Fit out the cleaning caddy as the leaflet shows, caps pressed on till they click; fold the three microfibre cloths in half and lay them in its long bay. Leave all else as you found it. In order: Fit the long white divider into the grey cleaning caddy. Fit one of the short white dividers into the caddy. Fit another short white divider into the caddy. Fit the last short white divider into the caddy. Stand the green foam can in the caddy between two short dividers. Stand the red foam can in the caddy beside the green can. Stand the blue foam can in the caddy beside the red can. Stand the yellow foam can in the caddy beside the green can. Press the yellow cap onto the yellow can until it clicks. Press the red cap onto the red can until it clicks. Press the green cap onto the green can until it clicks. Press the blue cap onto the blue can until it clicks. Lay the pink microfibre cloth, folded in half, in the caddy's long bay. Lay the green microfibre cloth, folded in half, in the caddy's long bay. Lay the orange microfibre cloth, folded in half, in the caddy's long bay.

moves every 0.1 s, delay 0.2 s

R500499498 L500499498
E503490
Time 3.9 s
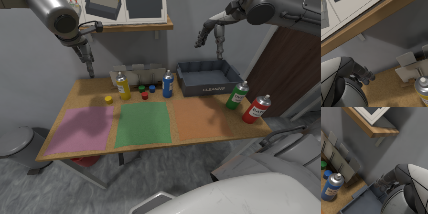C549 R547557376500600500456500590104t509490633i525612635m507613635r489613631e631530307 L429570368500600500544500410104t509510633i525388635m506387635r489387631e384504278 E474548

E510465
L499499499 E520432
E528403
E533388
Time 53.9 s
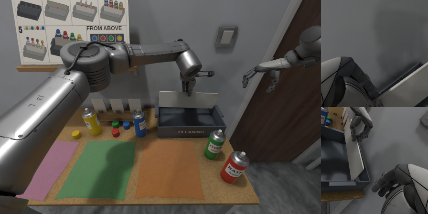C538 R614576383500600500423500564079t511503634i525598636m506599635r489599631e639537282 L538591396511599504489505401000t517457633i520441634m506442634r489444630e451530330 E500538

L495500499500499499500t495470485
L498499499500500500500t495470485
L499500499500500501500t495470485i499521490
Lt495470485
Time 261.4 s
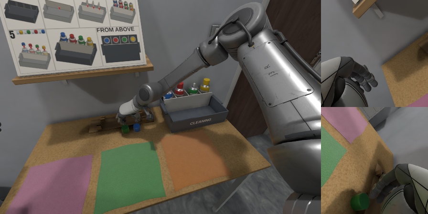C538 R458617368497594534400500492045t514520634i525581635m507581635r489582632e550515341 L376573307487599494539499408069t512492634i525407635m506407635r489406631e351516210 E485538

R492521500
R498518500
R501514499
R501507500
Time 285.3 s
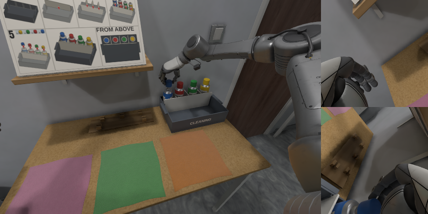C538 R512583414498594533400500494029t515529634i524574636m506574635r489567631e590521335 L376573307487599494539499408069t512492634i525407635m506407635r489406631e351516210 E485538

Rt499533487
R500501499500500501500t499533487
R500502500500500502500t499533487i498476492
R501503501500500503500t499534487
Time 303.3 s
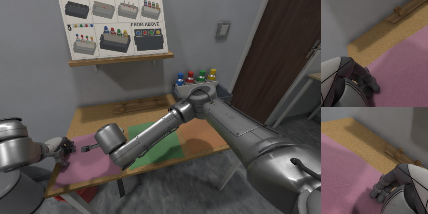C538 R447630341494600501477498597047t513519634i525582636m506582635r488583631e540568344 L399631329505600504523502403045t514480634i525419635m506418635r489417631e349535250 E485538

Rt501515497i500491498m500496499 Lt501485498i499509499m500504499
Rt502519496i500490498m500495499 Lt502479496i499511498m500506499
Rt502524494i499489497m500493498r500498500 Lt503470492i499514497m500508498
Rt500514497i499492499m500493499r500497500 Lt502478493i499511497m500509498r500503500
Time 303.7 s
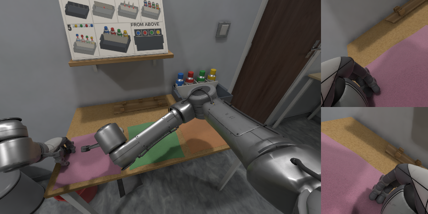C538 R447631341494600501477498597026t516533632i525572634m506579634r488576631e540568344 L399631329505600504523502403024t516466632i524428634m506423634r489424631e350535250 E485538

R501501498t499504500i500497500m500495500r500496500 Lt497515504i501492502m500499502r500498500
Rt498495502i500501501r500495500 L502500498m500496503
R501499499t498495502m500496500r500495500 L501499499
Rt498497502i500500501m500495500 Lt498510502m501494502
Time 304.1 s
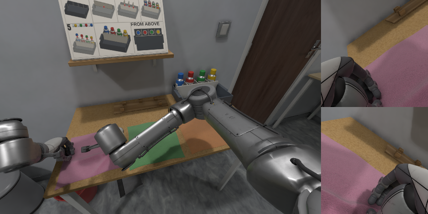C538 R447631341494600502477497597016t517539631i524567633m506576634r488571631e539568344 L399631329505600504523503403027t516468633i525424635m506425635r489423631e349535250 E485538

Rt499500501 Lt498509501
Rt499502500i500498500m500497500r500498500
Rt499503500i500497500m500496500r500497500 Lt498509501m501495501
Rt499502500r500498500 Li500501500m500496501
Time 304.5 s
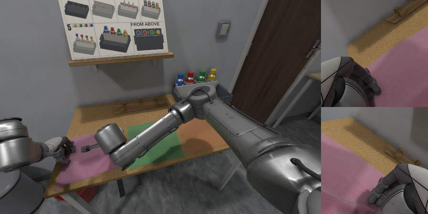C538 R447631341494600502477497597015t517538632i524567634m506572635r489568631e540568344 L399631329505600504523503403033t515473633i525423635m507423635r489422631e350535250 E485538

R501501501499500500500t499498500i500501500m500499500r500501500 L501502499499500500500
R500501503498500500500t498492501i501506501m500502500r500506500 L501502499498500500500t499507501m500498501
R500501503497500499500t498489502i501508501m500504501r500508500 L502503498497500499500t499507501
R500500503497500499500t498489502 L502503498497500499500t499502501m500499501r500502500
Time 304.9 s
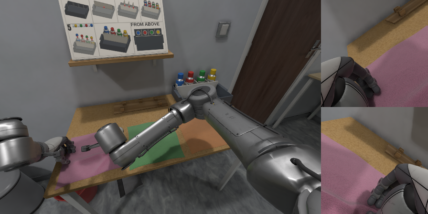C538 R447631341494600500477498597014t517537632i524567634m506569634r488568631e540568344 L399631329505600503523502403037t514475634i525424635m507422635r489422631e350534250 E485538

R500501502t498489502i500506501m500506502 Lt500494499i500503500m500502500r500505500
R501502501t498491501i500504501 Lt501487497i500505499m500504499
Ri500504501m500506502 Lt501486497i499506499r500504500
R501503500t499493501 Lt500493499i500503500
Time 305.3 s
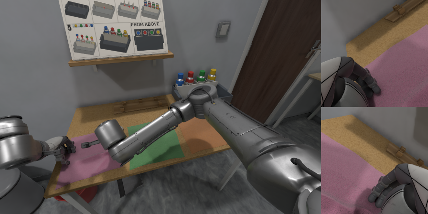C538 R447631342495600498477501597026t515530634i525572635m506571634r488574631e540567344 L399631329505600501523500403032t515472634i525426635m507421635r489426631e350534251 E485538

Rt499494501i501504501m501507503 Lt499508502i500495501m500502501r500496500
R501499500 L501499500500500500500
Ri501504501m501507503
Rt500498500i500502500m500507502 Lm499502501
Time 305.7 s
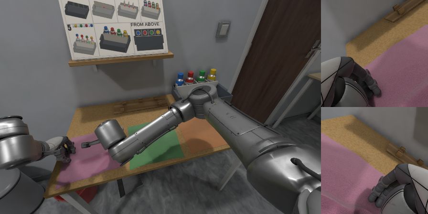C538 R447630342495600498477501597032t514525635i525574636m507572635r488574631e540567345 L399630330505600501523500403032t515472634i525425635m507423635r489425631e350534251 E485538

Rt501503500i500499500 Lt500501500
Rt501504500i499498500
Rm500507502r500501500 Li500501500m500502500
R500500502501500501500i500499499 L501501498500500500500
R500500505t500501499 Lt500499500
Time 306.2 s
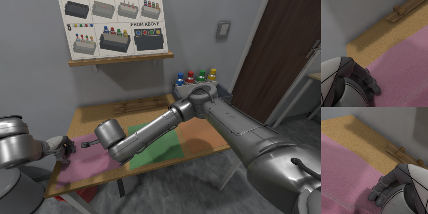C538 R447630342495600498477501597031t515527635i525574636m506574636r488575631e540567344 L399630330505600502523500403035t514475634i525424635m506424636r489423631e350534251 E485538

R500502505 L501501498500499500500
R500503502 L501503498
R501504500 L501503498500500500500
hold
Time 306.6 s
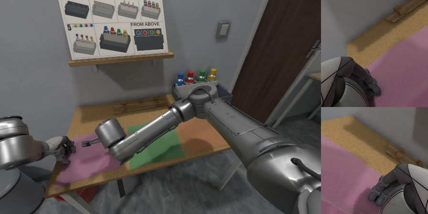C538 R446630344495600499477500597031t515527634i525574635m506574635r488575631e540567344 L399631330505600503523501403034t514474634i525424635m506423636r489423631e350535251 E485538

R501503500500500500500m501506502
hold
Lt500501500m500503499
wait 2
Rt500500501 Lm500503500
Rt500499501m500505502 Li500501500m500502500
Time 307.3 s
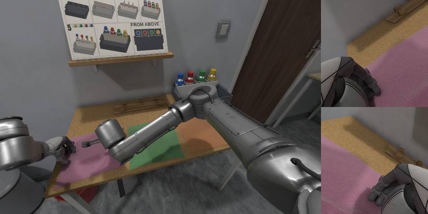C538 R446631344495600499477500597031t515527634i525574635m507574635r488575631e540568345 L399631330505600503523501403034t515474634i525424635m507424635r489423631e350535251 E485538

Rt500503500i500497500m500498501r500496500 L501503499t500497500i500504500m500504500r500504500
Rt501505500i500496500m500496500r500495500 Lt501496500i500505500m500505500r500505500
Rm500495500 L501504498i500505500m500502500
Rt500501500i500496500m500495500r500495500 Lt501495500i500505500m499500500r500505500
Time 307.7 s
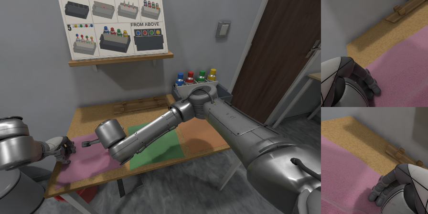C538 R446630344495600499477500597029t515527634i525572635m507573635r488572631e540568345 L399631330505600502523501403032t515474634i525428635m507424635r489426631e350535251 E485538

Ri500496500m500495500r500495500 Li500505500r500505500
Ri500496500m500499500r500495500 Lt501495500i500505500m500501500r500505500
Ri500496500r500495500 Lt501494500i500505500m500501500r500505500
R501504499i500496501r500495500 L500503500i500505500r500505500
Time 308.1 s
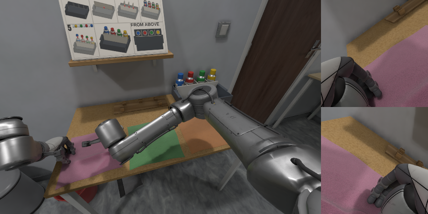C538 R446630344495600499477500597026t515527635i525567635m507572636r488566631e540568345 L399631329505600502523501403028t515472634i525434636m506423635r489432631e350535251 E485538

Ri500496500r500495500 Lt500499500i500505500r500505500
Ri500495500r500495500 Li500506500r500505500
Ri500494500r500495500 Li500506500r500505500
Ri500495500r500495500 Li500506500r500505500
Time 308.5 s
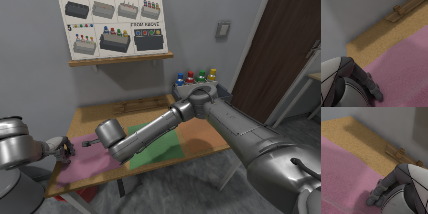C538 R446630344495600499477500597024t515527635i525562636m507572635r489560631e540568345 L399631330505600502523501403025t515472635i525440636m507423635r489438631e350535251 E485538

R501503499i500494500r500495500 L501503499i500506499r500505500
Ri500494499r500495500 Lt501494499i500503499r500498500
Ri500494499r500496500 Lt502479495i498509496m500505499
Rt502514497i498494497m500497499r500504500 Lt504466488i496514493m500510497
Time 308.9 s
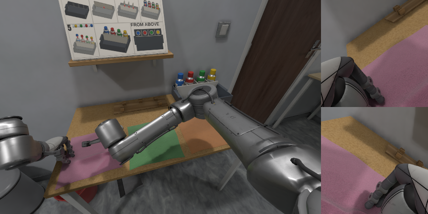C538 R446630344495600499477500597020t515527635i525555636m507572635r488554632e540568345 L399631329505600502523501403021t515472635i525447635m507423635r489443631e350534251 E485538

Rt503528491i496489494m500492497 Lt505461483i496517491m499512496r500499500
Rt505540484i495484491m499488496 Lt503471486i495516492m499512497r500501500
R501503499t504533485i496484492r500501500 L501501498t498509503i500497501m500496502
R501498500t504532485 L501499500t499507503i500501500m501495503r500504500
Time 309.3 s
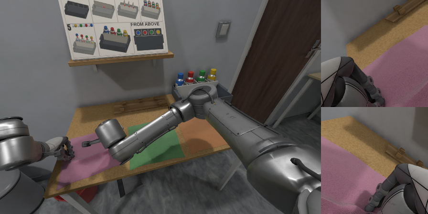C538 R446631344495600499477500597005t516537633i523551634m506566633r488558631e540568344 L399631329505600502523501403000t518455631i524448634m506434632r489440631e350535250 E485538

Rt503532485i495481491m500497499r500498500 Lt499503503i500501500m501499503r500505500
Rt503531486i494480490m500497500r500497500 Lt500498502m500502502r500505500
Rt503530486i493478489m500496500r500496500 L501500499m500503501r500505500
Rt503531485r500496500 Lt501495500m500505500
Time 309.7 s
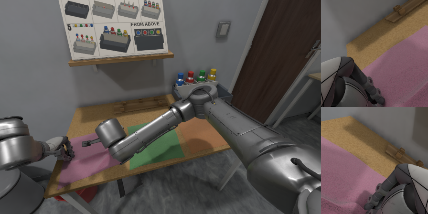C538 R446630344495600499477500597000t517542632i525553635m506559631r488556632e540567344 L399631330505600502523501403005t517461634i525448635m507432635r489445632e350535251 E485538

Rt504531485m500497500r500497500 Lt501493500
Rt504532484m500497499r500498500 Lm500506500
Rt504532484m500497499 Lt501491499m500505500
Rt504532484m500497499 Lm500505500
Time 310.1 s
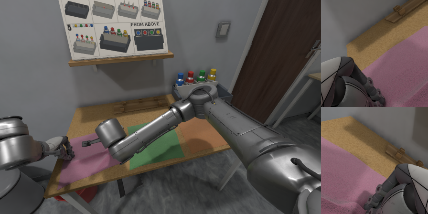C538 R446630344495600499477500597000t517543632i526553635m506557632r488552632e540567345 L399630329505600502523501403000t517458636i526447635m507437635r489448632e350534251 E485538

Rt504532484 Lt501494499m500506500
Rt504532484m500497499 Lt501497498i500499500m500506500r500496500
Rt504532484 L501500500t500500498i499495500m500500499r500493500
Rt504532484 L501498500501500501500t500501497i499493501m500497500r500492500
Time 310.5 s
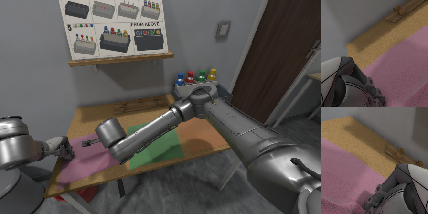C538 R446630344495600499477500597000t518544633i526553635m506556632r488552632e540567345 L399630329505600502523501403000t517458636i526447635m507444636r489446631e350534251 E485538

Rt504532484 L501495500t500501497i500493501m500496500
Rt504532484 L501493499500500501500t500498499i500496500m500500501r499500500
R501500499t504532484 Lt500502501i501494500m500498500r500498500
R501498499t504532483m500496498 L502498499t499505501i501490500m500495500r500495500
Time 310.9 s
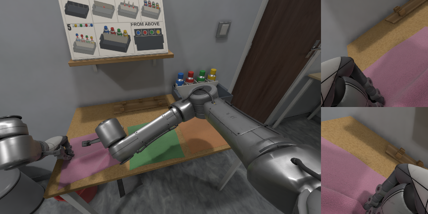C538 R446630344495600499477500597000t518544633i526553635m506556632r488552632e540567344 L399629329504600502523501403000t517459633i524445636m507441636r489440631e350534250 E485538

R501496499t504532483 L502498499t499509501i501488500m500491500r500491500
R501495500t504532483 Lt498510500i500487500m500489500r500490500
R502493499t504532483 Lt498511500i500488500m500489500r500490500
R502491499t504532483 L502498499t498511500i500489500m500489500r500489500
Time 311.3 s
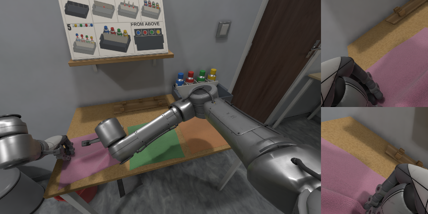C538 R447629344495600499477500597000t518544633i526553636m506556632r488552632e541567344 L399628329504600502523501403021t516468635i525431636m507431635r489431631e350533250 E485538

R502491499t504532483 Lt498511500i500489500m500489500r500488500
R502491499t504532483 L502499499t498511500i500489500m500489500r500488500
R502491499t504532483 Lt499509500i500491500m500491500r500491500
R502492499t504532483
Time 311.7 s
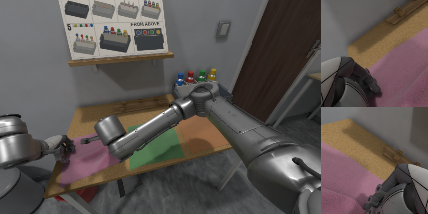C538 R447626343495600499477500597000t518544633i526553636m506556632r488552632e541565345 L400628329504600502523501403045t514479635i525419636m507418636r489418631e350533250 E485538

R502493499t504532483 L501498499500500501500
R502493499t504532483 L502498499r500499500
R501494500t504532483
R501496500t504532483
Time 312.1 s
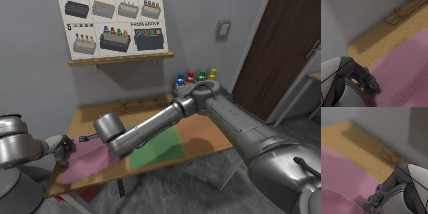C538 R447623343495600499477500597000t518544633i526553636m506556632r488552632e541563345 L400628329503600502523501403055t513485635i525413636m507413636r489413631e350533250 E485538

Rt504532483 L501498499
Rt504532483 L502498499
Rt504532483
Rt504532483
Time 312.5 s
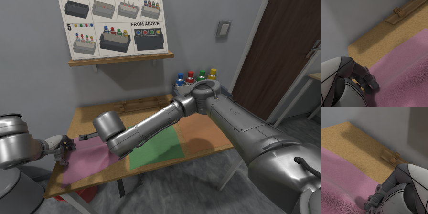C538 R447622343495600499477500597000t518544633i526553636m506556632r488552632e542563345 L400628329503600502523501403056t513485635i525413636m507413636r489413631e350533250 E485538

Rt504532483 L501499499
Rt504532483
Rt504532483
Rt504532483
Rt504532483
Rt504532483
Rt504532483 Lr500499500
Rt504532483 Lt499504500i500496500m500496500r500496500
Rt504532483 L502499500500499500500t499507500i500492500m500493500r500492500
Rt504532483 L503499500500497501500t498510500i500490500m500490500r500490500
Rt504532483 L503499500500497501500t499507499i500493499
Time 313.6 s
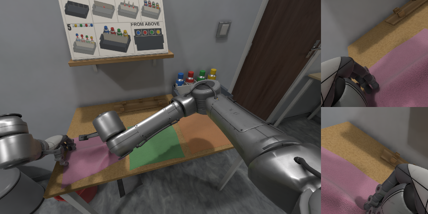C538 R447622343495600499477500597000t518544633i526553636m506556632r488552632e542563345 L400628329503600502523501403063t512488635i525410636m507410636r489409631e350533250 E485538

Rt504532483 L504500500500496500500
Rt504532483 L504500500500496500500
Rt504532483 L503499500500497501500t500501500
Rt504532483 L502499500500498501500
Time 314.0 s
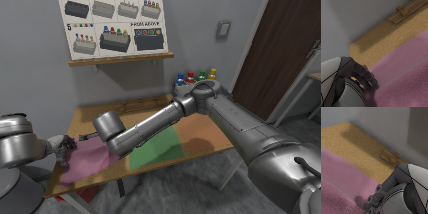C538 R447622343495600499477500597000t518544633i526553636m506556632r488552632e541563345 L401628329503600502529501404076t511495634i525403635m507403636r489402631e351534253 E485538

Rt504532483 L502501499
Rt504532483 L502503499
Rt504532483 L501505499
Rt504532483 L501505500
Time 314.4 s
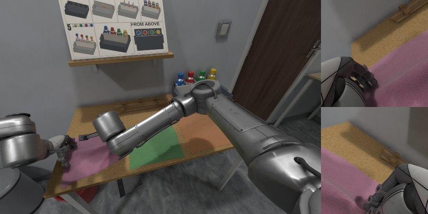C538 R447622343495600499477500597000t518544633i526553636m506556632r488552632e541563345 L402629329502600502531501405077t511496634i525403635m507403636r489402631e351535254 E485538

Rt504532483 L501505500
Rt504532483 L501504500
Rt504532483 L501502499
Rt504532483
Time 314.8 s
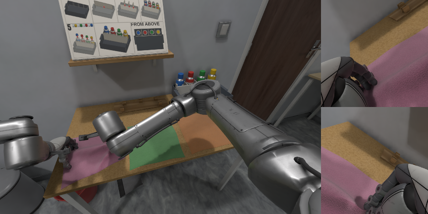C538 R447622343495600499477500597000t518544633i526554636m506556632r488552632e541563345 L402631329502600502531502405077t511496634i525403635m507403635r489402631e351536255 E485538

Rt504532483
Rt504532483 Lt500499500
Rt504532483
Rt504532483 Lm499499500
Rt504532483
Rt504532483 L501502499
Rt504532483
Rt504532483
Rt504532483 Lt500498500i500503500m500501500r500501500
Rt504532483 Lt501495500i500506500m500505500r500504500
Rt504532483 L501503499t501494500i500507500r500505500
Rt504532483 Li500506500r500505500
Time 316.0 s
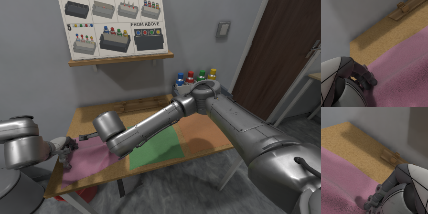C538 R447622344495600499477500597000t518544633i526554636m506556632r488552632e541563345 L402631329502600502530501405076t511496634i525405635m506403635r489403631e351536255 E485538

Rt504532483 L501502499i500506501m500505501r500505500
Rt504532483 Lt501493501i500506501m500501501r500505500
Rt504532483 Li500505500r500505500
Rt504532483 L501503498t501493500i500505499r500505500
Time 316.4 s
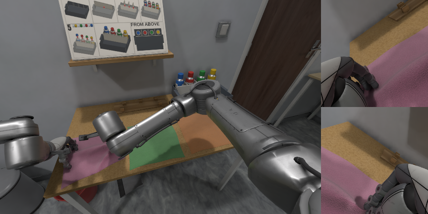C538 R447622344495600499477500597000t518544633i526554636m506556632r488552632e541563345 L402631330502600502530502405071t511495633i525413636m506403635r489410631e351536255 E485538

Rt504532483 Lt501494500i500506499r500505500
Rt504532483 Li500505500m500501500r500505500
Rt504532483 Lt500498500i500504500m500501500r500505500
Rt504532483 Li500504500r500505500
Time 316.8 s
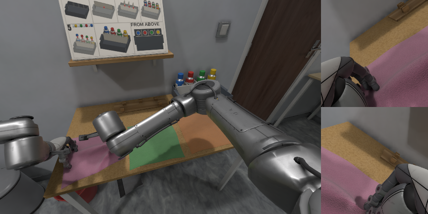C538 R447622344495600499477500597000t518544633i526554636m506556632r488552632e541563345 L402631329502600502530502405067t511494634i525420635m507402635r489417631e351536255 E485538

Rt504532483 L501502499i500504500r500505500
Rt504532483 L501502499i500504500r500505500
Rt504532483 Li500504500r500505500
Rt504532483 Li500505500r500505500
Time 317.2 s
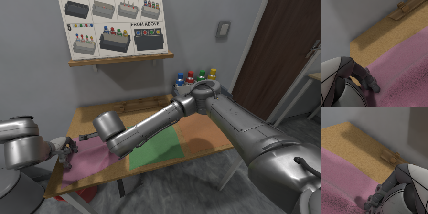C538 R447622344495600499477500597000t518544633i526554636m506556632r488552632e541563345 L402631329502600502530502405066t511495633i525422635m507403635r489422631e351536255 E485538

Rt504532483 Lr500505500
Rt504532483 Li500506500r500505500
Rt504532483 Lt501485500i499507498m500504500r500492500
Rt504532483 L501503498499500500500t502470498i498515496m500508500r500491500
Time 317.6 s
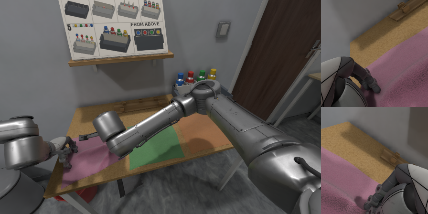C538 R447622344495600499477500597000t518544633i526554636m506556632r488552632e541563345 L402631330502600503531502405065t511495633i525423636m507403635r489428631e351536255 E485538

Rt504532483 Lt504457492i498523493m500513499r500493500
Rt504532483 Lt504459490i498518494m500514498r500500499
Rt504532483 Lt502470490i499515496m500516498r500505500
Rt504532483 Lt500485495i499512497m500516498r500508500
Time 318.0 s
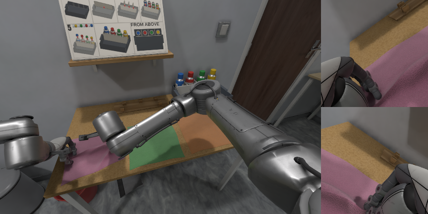C538 R447622344495600499477500597000t518544633i526554636m506556632r488552632e541563345 L401631330502600502531502405015t518458629i523443630m507411634r489421631e351536255 E485538

Rt504532483 Lt500485495i499513497m499515499r500510500
Rt504532483 Lt501482493i497516495m499512499r500510500
Rt504532483 L501502499t501480491i496518493m500509499r500510500
Rt504532483 L501503499t501478490i497520492m500507499r500508500
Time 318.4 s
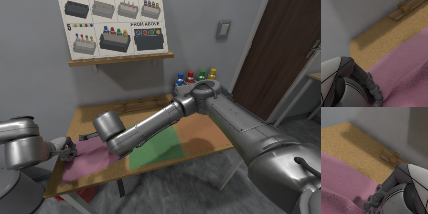C538 R447622343495600499477500597000t518544633i526554636m506556632r488552632e541563345 L402631329502600502531502405006t518458630i523444633m506428633r489431631e351536255 E485538

Rt504532483 Lt502476489i499521491m500506499r500506500
Rt504532483 Lt502475489i495521491m500505499r500505500
Rt504532483 Lt502474488i495521491m500504499r500504500
Rt504532483 Lt503473488i494522491m500504500r500504500
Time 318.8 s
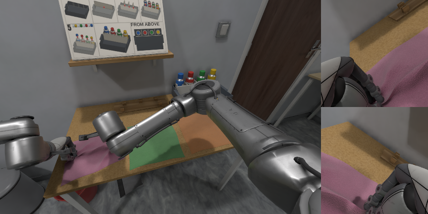C538 R447622344495600499477500597000t518544633i526554636m506556632r488552632e541563345 L402631330502600502531502405002t517459631i525447634m506435632r489440631e351536255 E485538

Rt504532483 Lt503472487m500504500r500504500
Rt504532483 L500503498t503470486i494521489m500504500
Rt504532483 Lt504468485m500505499r500504500
Rt504532483 Lt504469485
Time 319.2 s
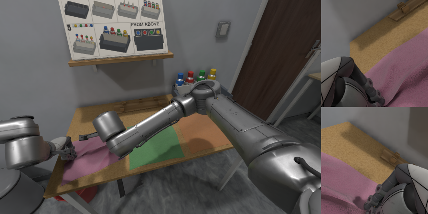C538 R447622344495600499477500597000t518544633i526554636m506556632r488552632e541563345 L402631330502600502531501405000t517459632i525449635m506439632r489445632e351536255 E485538

Rt504532483 Lt503469485r500503500
Rt504532483 Lt503469485m500502500
Rt504532483 Lt503469485
Rt504532483 Lt503469485m500503499
Rt504532483 Lt503470485
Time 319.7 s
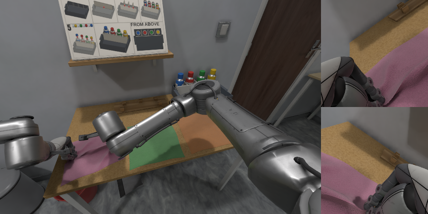C538 R447622344495600499477500597000t518544633i526554636m506556632r488552632e541563345 L402631329502600502530501405000t518456632i526447635m506441632r489448632e351536255 E485538

Rt504532483 Lt503470485
R501498500t504532483 L499502499t503470485
R501496500t504532483 L499499499t503470484
R501494499t504532483 L500496500500500499500t503470484m500503499
R501493499t504532483 L500492500500501499500t503470484
R501492500500499500500t504532483e500492501 L500488500t503470484
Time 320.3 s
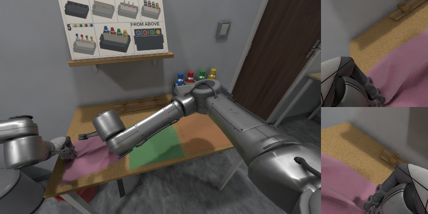C538 R447620343495600499477500597000t518544633i526554636m506556632r488552632e541562345 L402630329503600502530501405000t518455632i526447635m506442632r489448632e351536254 E485538

R501491500t504532483 L501486500500501499500t503471484
R501490500t504532483 L501486500t503471485
R501489500t504532483 L500486500500501499500t503471485
R501489500t504532483 L501486501t503471485
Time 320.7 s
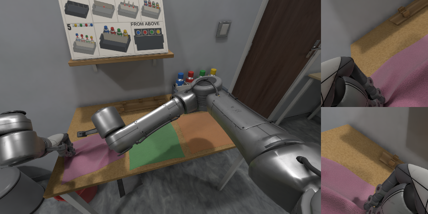C538 R447616344495600499476500597000t518544633i526554636m506556632r488552632e542559346 L401624330504600502529500404000t518454632i526447635m506442632r489449632e351533251 E485538

R501490500500499500500t504532483 L501487501t503471484
R501490501t504532483 L500487501t503471484
R501490501t504532483 L500487502500501499500t503471484
R501490501500500501500t504532483 L500487502t503471484
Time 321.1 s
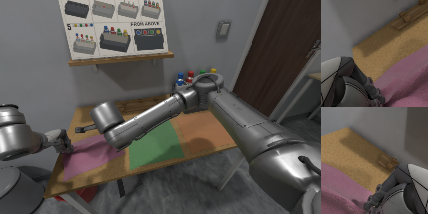C538 R447613344495600499475500597000t518544633i526554636m506556632r488552632e542556346 L401619330505600502528500404000t518454632i526447635m506442632r489449632e350530249 E485538

R501490501t504532483 L500486501t503471484
R501489501t504532483 L501486501t503471484
R501489501t504532483 L501486502t503471484
R500490500t504532483 L500486502t503471484
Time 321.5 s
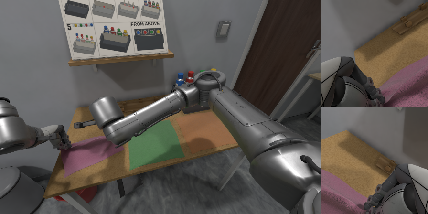C538 R447608345494600499475500597000t518544633i526554636m506556632r488552632e543554346 L401613331506600502527500404000t518454632i526447635m506442632r489449632e350527247 E485538

R500490500t504532483 L500486502t503471484
R501490501t504532483e500491500 L500487502t503471484
R501490501t504532483 L500487502500501500500t503471484
R501490501500499501500t504532483 L501487501t503471484
